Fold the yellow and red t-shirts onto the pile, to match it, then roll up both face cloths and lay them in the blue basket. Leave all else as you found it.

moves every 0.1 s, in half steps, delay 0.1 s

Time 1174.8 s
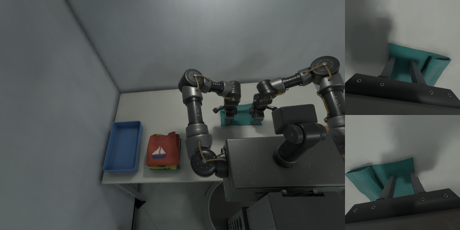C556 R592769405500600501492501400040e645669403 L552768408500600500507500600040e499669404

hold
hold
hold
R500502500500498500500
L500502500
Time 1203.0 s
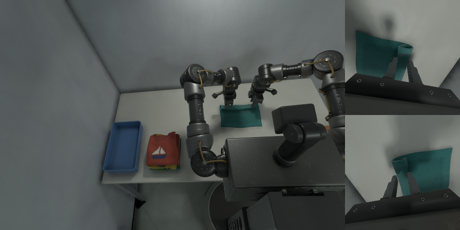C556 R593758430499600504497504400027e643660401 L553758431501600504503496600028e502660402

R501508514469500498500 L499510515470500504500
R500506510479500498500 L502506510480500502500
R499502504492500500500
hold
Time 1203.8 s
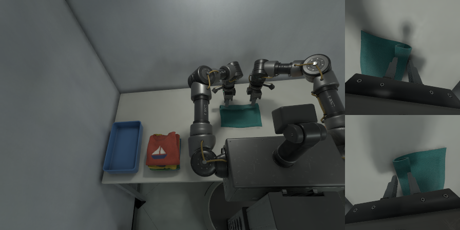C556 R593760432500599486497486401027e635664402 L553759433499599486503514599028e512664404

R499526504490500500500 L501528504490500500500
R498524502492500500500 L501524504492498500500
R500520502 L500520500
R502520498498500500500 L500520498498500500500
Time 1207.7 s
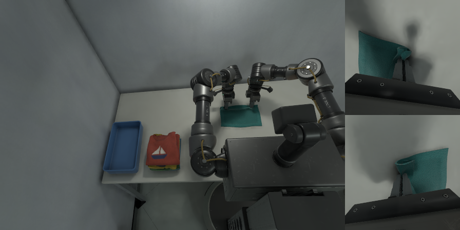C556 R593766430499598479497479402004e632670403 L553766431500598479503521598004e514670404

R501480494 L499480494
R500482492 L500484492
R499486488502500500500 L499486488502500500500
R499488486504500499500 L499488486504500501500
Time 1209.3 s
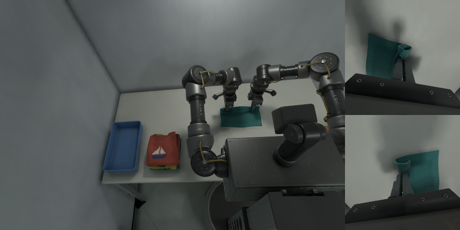C556 R593761424500600493497493400004e641663402 L553761425500600494503506600004e504663403

R502494498539498502500 L500494498538502496500
R502494498537500502500 L499494496538500496500
R500496498537500502500e505486495 L500496498538500496500e489486496
R500498500537500502500 L500498500536500495500
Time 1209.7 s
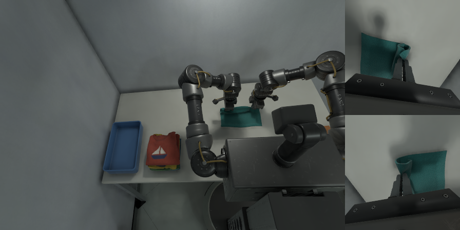C556 R593760423498598518497518402004e646661401 L553760424502598518503482598004e500661402

R500498498535498501500 L500498500534502495500
R502498498533498501500 L500498498532502495500
R502498498533498501500 L500498498532502497500
R502500498531500504500 L500500498532502497500
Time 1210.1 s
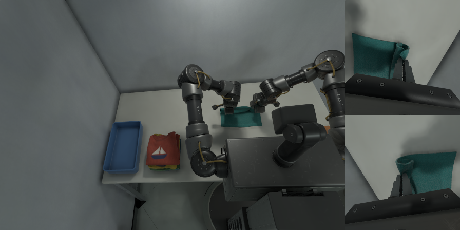C556 R593759423497591540498540409004e644659401 L553760424506592539503460592004e500660402

R502502498531500502500 L499500496532502497500
R499502496531498502500 L499502496532500495500e542506503
R499500496535498501500 L497502496534500497500
R501500496537498500500e399510497 L497502496536500498500
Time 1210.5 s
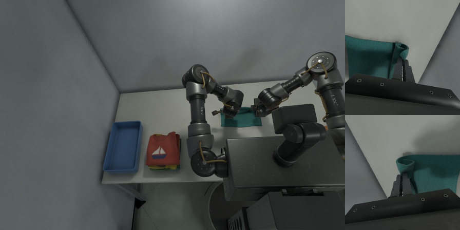C556 R593760422495581559498559419004e638661402 L553760424509581558502441581004e505661403

R503504493539500500500e354512486 L499502494536502498500
R501504494536500498500e326518471 L501502494532502497500
R497500496524500499500
R498498500512500499500 L500500500508500500500
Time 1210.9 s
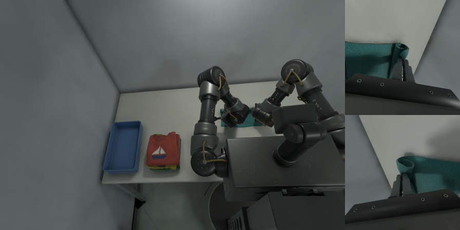C556 R593760421493564576499576435004e614664399 L553760422511566574502425566004e523665402

L500500502
hold
hold
hold
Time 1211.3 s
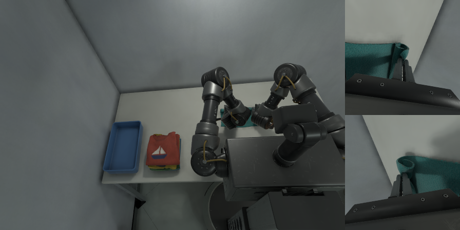C556 R593760421493562578498578438004e607665397 L553760423511565575503424565004e527666402

hold
L498500500
hold
hold
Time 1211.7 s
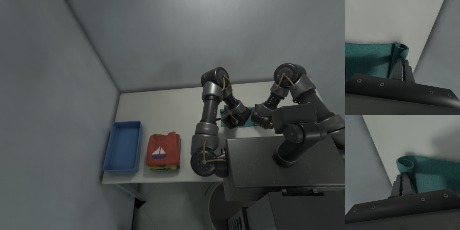C556 R593760421493562578498578438004e607665398 L553760423511565575502424565004e527666402

hold
R501500504 L499500504 B498500500
R502500510 L500500510 B496500500
R501498516 L499498516 B493500500
R500498520 L500498520 B490500500
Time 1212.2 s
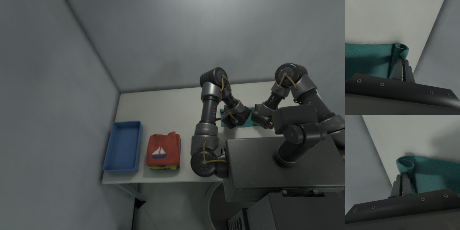C556 R593760421493562578498578437004e608665397 L553760423511565575502424565004e526666401

R501498524 L499498525 B487500500
R502498528 L499500527 B485500500
R500498531e540494508 L500500529 B485500500
R500500531e538494506 L500500531 B485500500
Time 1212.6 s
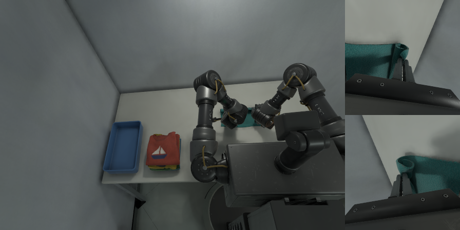C556 R593760421494562578498578438004e615665394 L553760422511565575502424565004e518666398

R502500530 L498498531 B486500500
R501498526 L499498527 B487500500
R501498522 L501498522 B489500499
R501500516 L499500516 B492500499
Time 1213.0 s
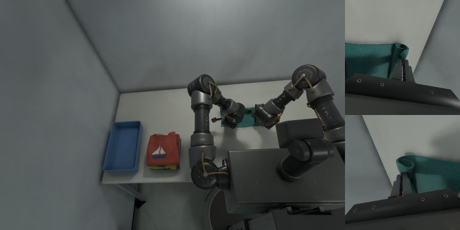C556 R593760421494562578498578438004e622664390 L553760422511565575502424565004e511667393

R502500512 L501500512e494494499 B495500500
hold
hold
R500500500
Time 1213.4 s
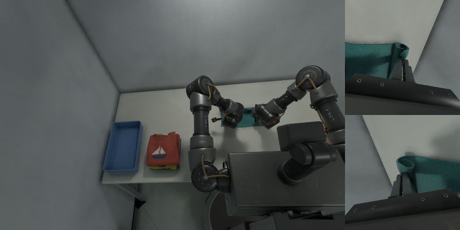C556 R593760421493562578498578438004e625664387 L553760423511565575503424565004e509666390

hold
hold
R500500500500500500500
R500504498e509508502 L500504498e496510503
R500508498498500500500e515516505 L502508498e493520504
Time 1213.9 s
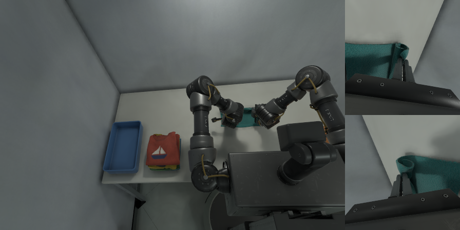C556 R593760421493562578498578437004e625664388 L553760423511565575502424565004e509666390

R502508498e520518506 L501508496502500500500e493524504
R502504498498500500500e517514505 L499504496e495520503
R501502494496500501500e511508504 L500502490500500500500e496514501
R499500488496502499500e502500502 L499500488498500498500e502502500
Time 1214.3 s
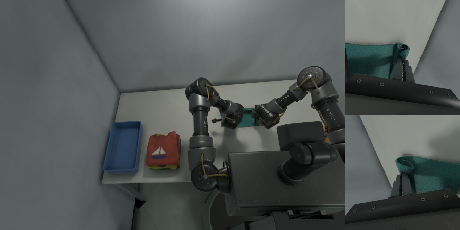C556 R593762421493564577498577436004e629667389 L553762422511564576502424565004e508670391

R499500484496500499500e496498499 L499500484496500499500e506496501
R498500482496500501500 L499500484496500501500e506494499
R501500484496500501500 L499500484496500501500
R501502484 L499502484
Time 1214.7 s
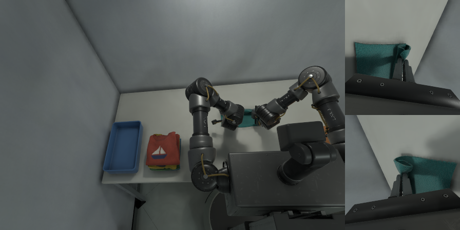C556 R593762418493566575498575434004e629666389 L553762419511566574502425566004e508670391

R501502485498500498500 L499502484498498500500
R499504486 L499504486
R500502490498500500500 L500502492498500500500
hold
